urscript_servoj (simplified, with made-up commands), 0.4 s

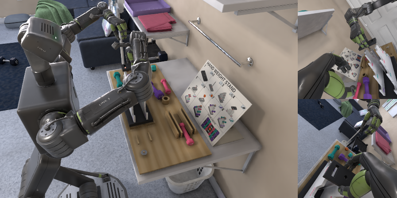R joints 106 -10 -85 67 111 -60 -13, 398 249 324, 0 1 -100, -1 100 1, 45, tips 15 16 124, 24 76 126, 6 76 125, -10 43 56, -22 42 51. L joints 118 85 -101 61 149 -96 -76, 398 508 359, 21 -42 -88, -40 79 -47, 42, tips 15 -18 124, 24 -75 125, 6 -75 125, -10 -40 66, -21 -39 60. Torso joints 454. Base. Camera 196 -733 953, 22 72 -66, 96 -29 -1
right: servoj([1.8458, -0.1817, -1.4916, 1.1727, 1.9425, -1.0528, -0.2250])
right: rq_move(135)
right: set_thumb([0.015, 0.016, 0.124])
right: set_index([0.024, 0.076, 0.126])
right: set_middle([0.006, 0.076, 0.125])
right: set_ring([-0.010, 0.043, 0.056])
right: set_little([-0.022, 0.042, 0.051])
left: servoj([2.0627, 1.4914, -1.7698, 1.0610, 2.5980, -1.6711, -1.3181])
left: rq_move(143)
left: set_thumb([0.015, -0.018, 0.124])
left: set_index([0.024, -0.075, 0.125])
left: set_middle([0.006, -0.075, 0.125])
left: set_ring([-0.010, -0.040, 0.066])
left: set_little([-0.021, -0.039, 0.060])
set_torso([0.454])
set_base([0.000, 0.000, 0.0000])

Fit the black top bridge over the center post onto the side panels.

right: servoj([1.8424, -0.1862, -1.4944, 1.1646, 1.9436, -1.0609, -0.2289])
right: rq_move(173)
right: set_thumb([0.020, 0.061, 0.107])
right: set_index([0.022, 0.051, 0.119])
right: set_middle([0.005, 0.052, 0.116])
right: set_little([-0.022, 0.042, 0.052])
left: set_little([-0.022, -0.040, 0.059])
set_base([0.000, 0.000, -0.0001])
